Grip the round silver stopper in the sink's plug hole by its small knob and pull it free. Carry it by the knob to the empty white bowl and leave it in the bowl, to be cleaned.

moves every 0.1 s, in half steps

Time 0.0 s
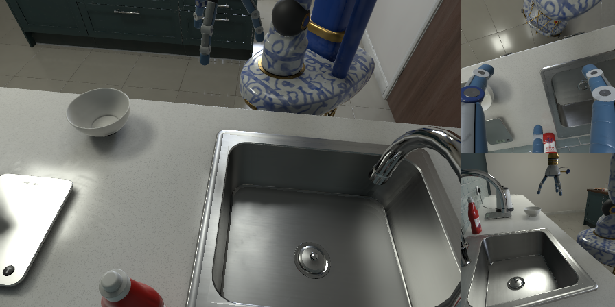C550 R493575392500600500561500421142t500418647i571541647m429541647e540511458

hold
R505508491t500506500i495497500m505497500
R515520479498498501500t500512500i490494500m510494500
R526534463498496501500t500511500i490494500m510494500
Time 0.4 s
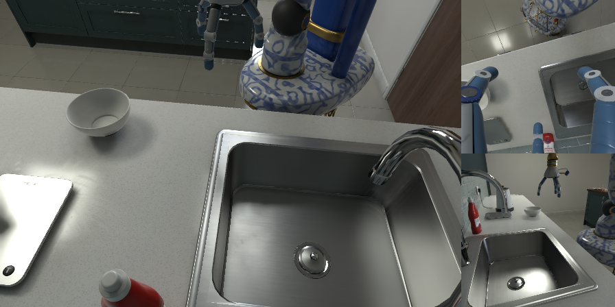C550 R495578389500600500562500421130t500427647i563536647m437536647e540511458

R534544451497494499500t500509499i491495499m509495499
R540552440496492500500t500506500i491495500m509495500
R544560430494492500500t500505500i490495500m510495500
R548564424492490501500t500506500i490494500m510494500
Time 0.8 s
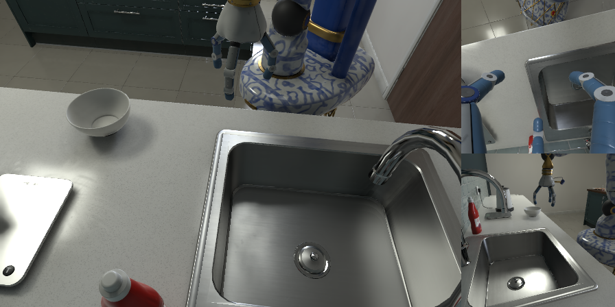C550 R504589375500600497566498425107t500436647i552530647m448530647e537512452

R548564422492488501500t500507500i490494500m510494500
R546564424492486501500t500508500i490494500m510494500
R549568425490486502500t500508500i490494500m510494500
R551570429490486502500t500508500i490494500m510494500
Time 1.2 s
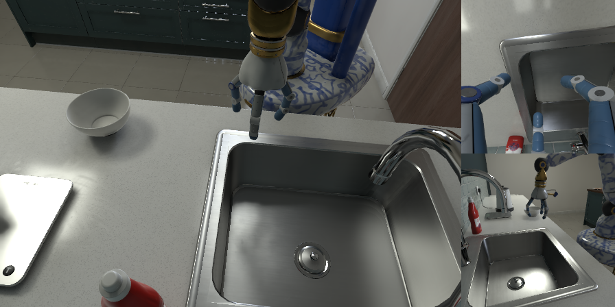C550 R514604359499600492573495432082t500446647i540523647m460523647e534515441

R551572431490486502500t500508500i490494500m510494500
R552572433489486500500t500508500i489494500m511494500
R551574435489486500500t500511500i489494500m511494500
R552576437490486502500t500512500i489494500m511494500
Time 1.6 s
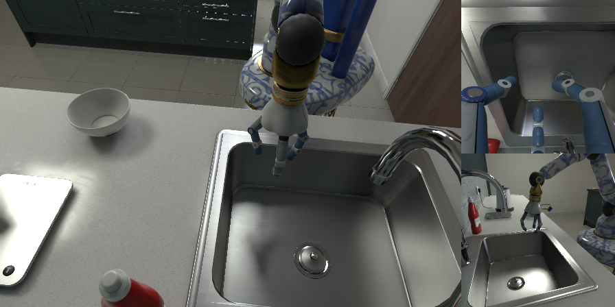C550 R524619345499599486580492440055t500457647i527516647m473516647e531521428

R553578439490486502500t500512500i495497500m505497500
R553580441492488501500t500512500i496497500m504497500
R552580444492488501500t500512500
R551582446491488499500t500506498i489494496m511494496
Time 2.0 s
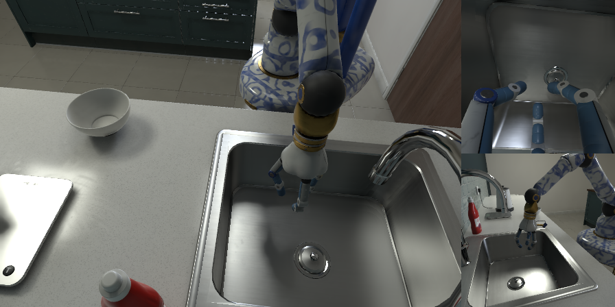C550 R534634334500598482584491447038t500471647i522513647m478513647e532529414

R552582448491490499500t500502500i499500500m501500500
R548582450494492500500t500503499i497499499m503499499
R545580451494494502500t500510497i492495496m508495496
R537572459t500502501i503501501m497501501
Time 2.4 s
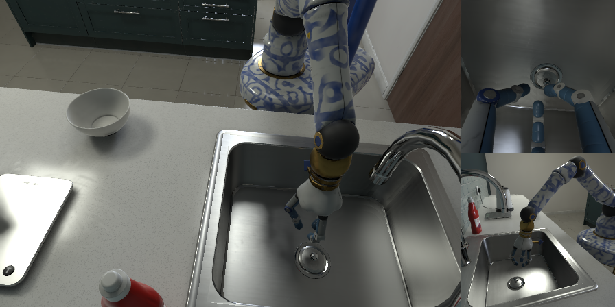C550 R545654322501598479588489453020t500479644i514508644m486508644e536541401

R530562468i505503502
R519548477t500496502
R509534485m497502501
R505520491
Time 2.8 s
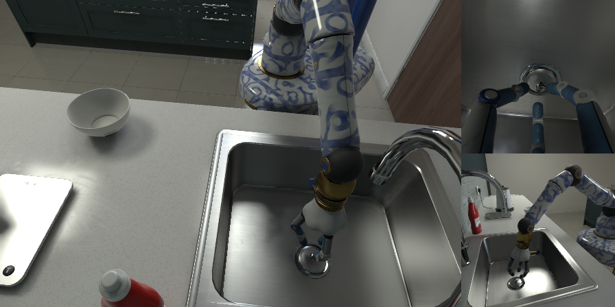C550 R549663318500598478588489453032t500476647i521512647m479512647e539550394

hold
R500500500
hold
hold
R501506497
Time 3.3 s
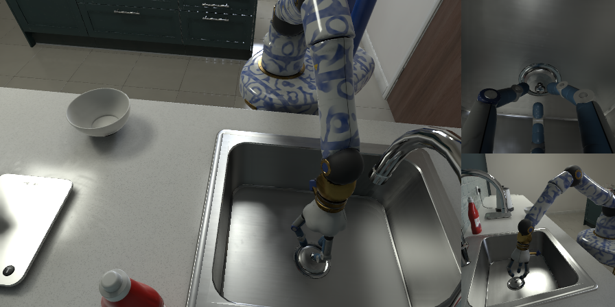C550 R549664317500597478588489453033t500476647i521512647m479512647e539551394

R505516491
R507526486
R504528490t500501500i499499500m501500500
R501522493t500505500i495497500m505497500
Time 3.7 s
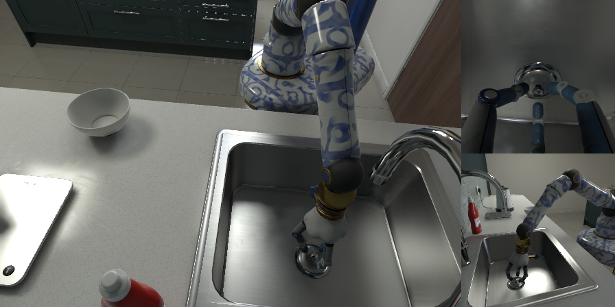C550 R550668315500598478588489453033t500476647i521512647m479512647e540555391

R501516497
R501510497t500505500i495497500m505497500
Rt500505500i495497500m505497500
Rt500505500i495497500m505497500
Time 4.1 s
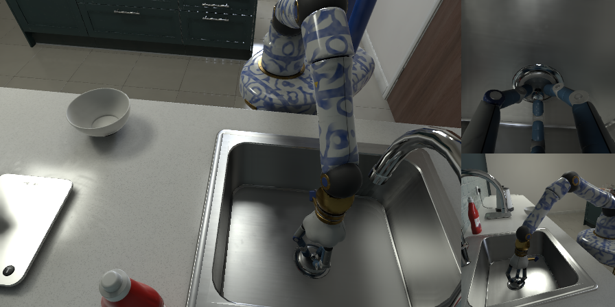C550 R550671314500598478588489453020t500482647i515509647m484509647e540557390

Rt500505500i495497500m501500500
Rt500504498i494497497m506496497
Rt500510494i487492491m514492491
Rt500514492i482489488m520489488
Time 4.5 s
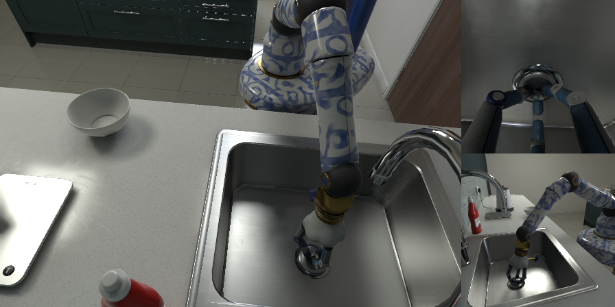C550 R550671314500598478588489453016t500484647i513508647m485508647e540557390

Rt500511494i486492491m516492491
Rm515492492
R500492500t500510495
R500484500
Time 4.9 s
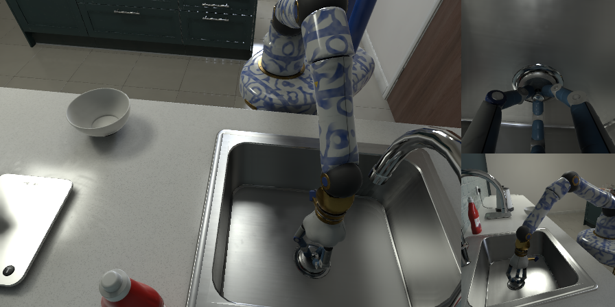C550 R550670314500597478588489453015t500484646i513507646m486508646e540557390

R496470506
R489458511
R481444521
R470434532500502500500
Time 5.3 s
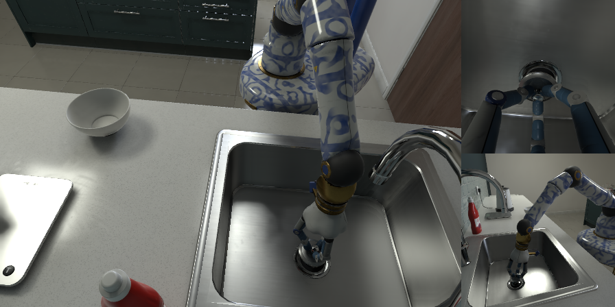C550 R548662317500597477588489453015t500484646i513507646m486508646e539550394

R459426543500506500500t500511495i485492492
R450420547500510500500t500513494i483491490m517491490
R445418549502512499500t500514493i481490489m519490489
R441418551502514499500t500515493i480489488m520489488
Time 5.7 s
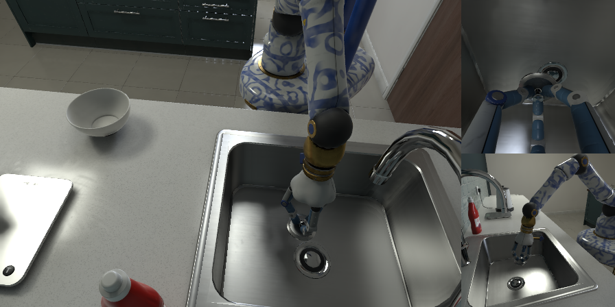C550 R539646326499597477585489448015t500485646i513508646m486508646e534536406

R439420551502518499500
R436422550500520500500e495448567
R435424547500520500500
R432424546500520500500
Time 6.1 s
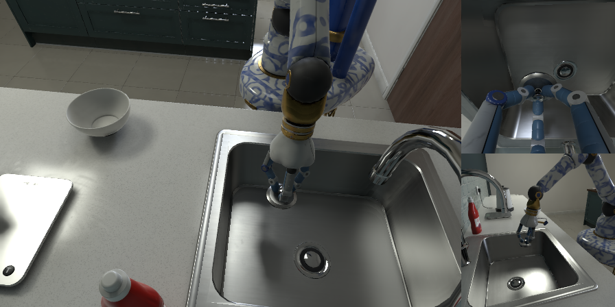C550 R525629337496597476577488437015t500485646i513508646m486508646e532525421

R428426545503522501500
R425426544503524501500
R424430540502524499500
R419434540500524500500
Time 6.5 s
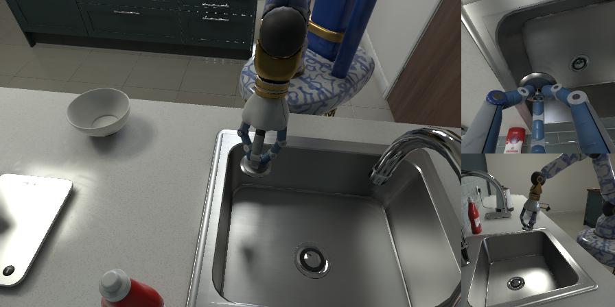C550 R510614346492597477566488425015t500485646i513508646m486508646e532519433

R416438537500524500500
R413442536501524502500
R407448537501526502500
R404454535500526500500
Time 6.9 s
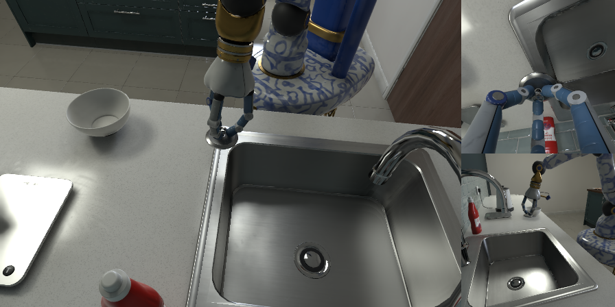C550 R494603354488597479553488416015t500485646i513508646m486508646e530516439

R402462536500524500500
R401470537501524502500
R399480538501524502500
R396486537500524500500
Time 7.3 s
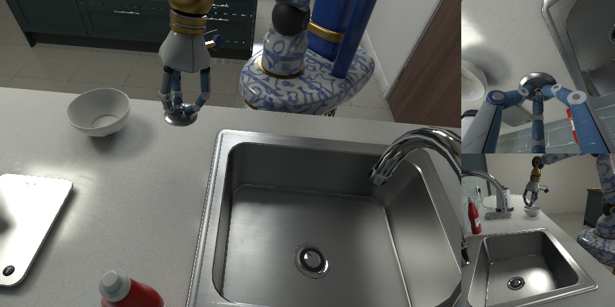C550 R470595363484597481535488407015t500485646i513508646m486508646e526517440

R397494539498522501500
R397502543499522503500
R400508546499520503500
R403514547501520502500
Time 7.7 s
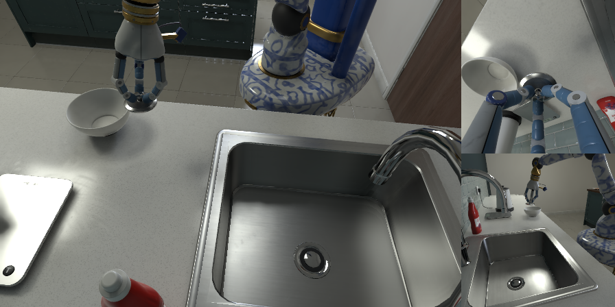C550 R451594371481597483522487403015t500485646i513508646m486508646e518520439

R406518550501518502500
R409520551499516503500
R418520547498512501500
R433520541498510501500
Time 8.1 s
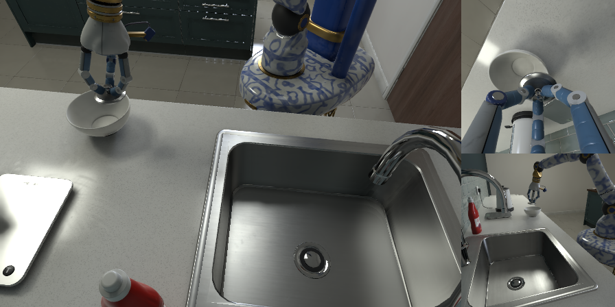C550 R430599383479597485509487401015t500485646i513508646m486508646e509524438

R451520533501508502500
R465516525501506502500
R478510516
hold
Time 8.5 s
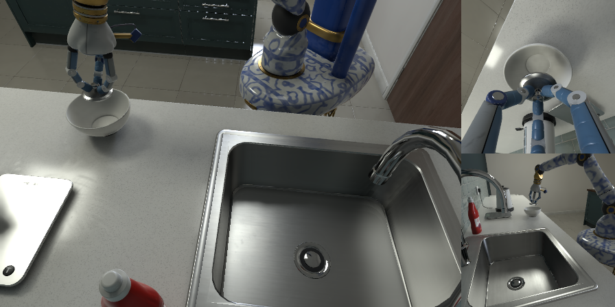C550 R421603389478597487505487401015t500485646i513508646m486508646e504527438

hold
hold
hold
R495512493
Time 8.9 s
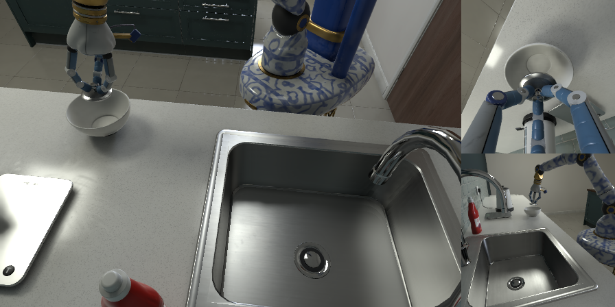C550 R421603389478597487505487401015t500485646i513508646m486508646e504527438

R492526490501500497500
R491540489
R492548492502500495500
R496554495504500494500
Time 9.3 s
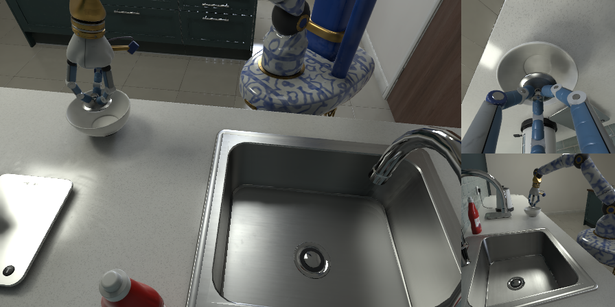C550 R420610387480597488504488401015t500485646i513508646m486508646e500531435

R497558497504500494500
R499552498503500497500
R500544500t500515492i480490488m520490488
R500536500
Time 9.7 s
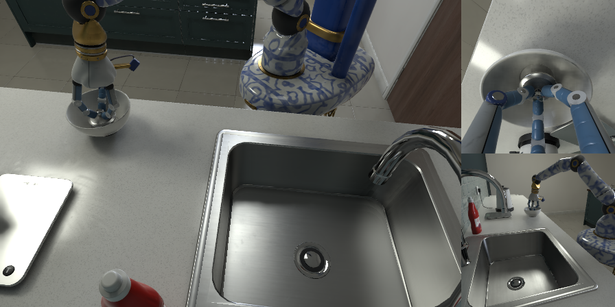C550 R419622386483598490504490401015t500485646i513508646m486508646e496535433

R500528500
R501518502
R501510502
hold
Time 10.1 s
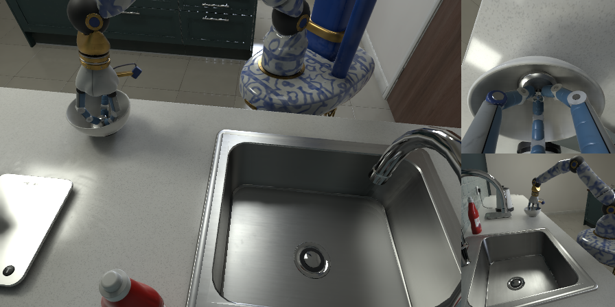C550 R419626386483598490504490401015t500485646i513508646m487508646e495536432

hold
hold
Rt500508497i489494495m511495495
Rt500499500i499500500m501500500
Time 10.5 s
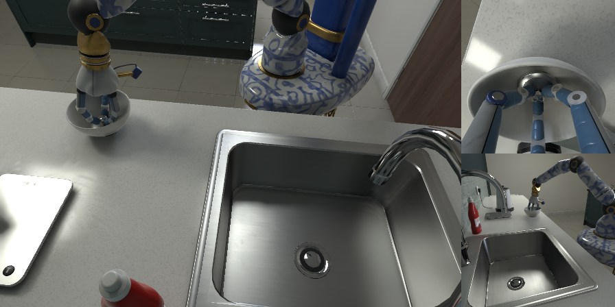C550 R419626387483598490504490401016t500484646i513508646m486508646e495536432

Ri501500500m499500500
Rt500499500i501501500m499501500
Rt500499499i502501499m499501499
Rt500498500i502502500m498502500
Rt500497499i503502500m498502499
Rt500498500i503502500m498501500
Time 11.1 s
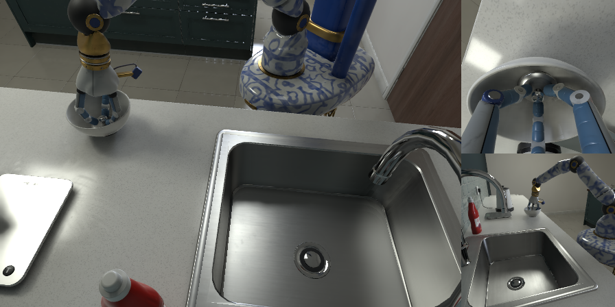C550 R419626386483598490504490401022t500481646i516509646m483510646e495536432

hold
hold
R500494500
R501484502t500501500i500500501
R503468503t500501500
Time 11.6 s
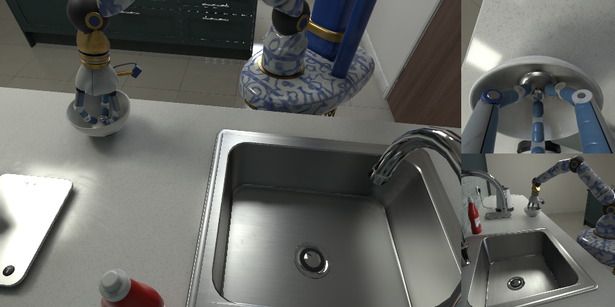C550 R419625386483598490504490401025t500480646i518511646m482510646e496535433

R509454505t500499500i500500501e519484505
R515440509t500493500i505503500m495503500e528474510
R523430514498498501500t500487501i510506500m490506501
R533424523497500503500t500487501i512507500m488507501
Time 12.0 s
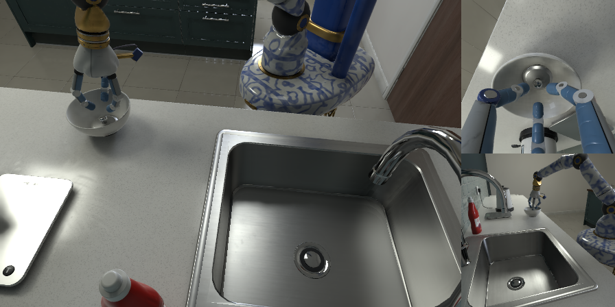C550 R422613388483598489505490401036t500473647i522513647m478513646e501530435

R545426531497500503500t500491500i509505500m491505500
R553436534499500503500
R552450537
R549464534500500500500
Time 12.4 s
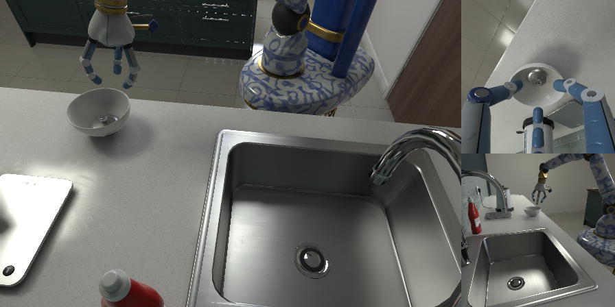C550 R431600394480597487505488401054t500465647i530518647m470517647e514520444

R541474526500500500500
R529484518
hold
hold
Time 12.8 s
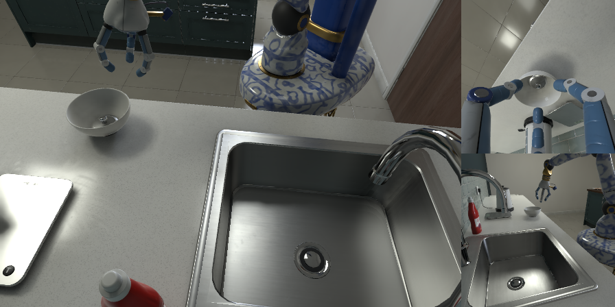C550 R439595399479597487505488401055t500465647i531518647m469518646e520516448

hold
R500500500500500500500
hold
hold
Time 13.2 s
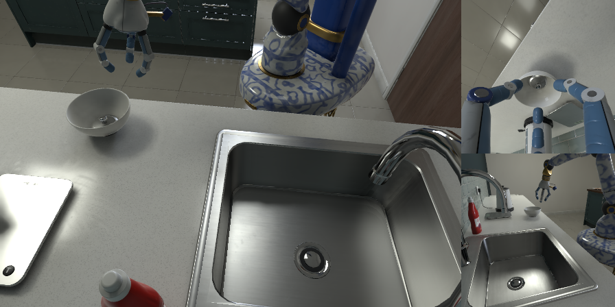C550 R439596399480597487505488401055t500465647i531518647m469518646e520516448

hold
hold
hold
hold
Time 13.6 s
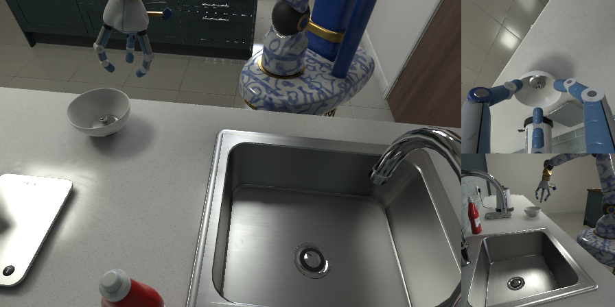C550 R439596399480597487505488401055t500465647i531518647m469518646e520517448

done
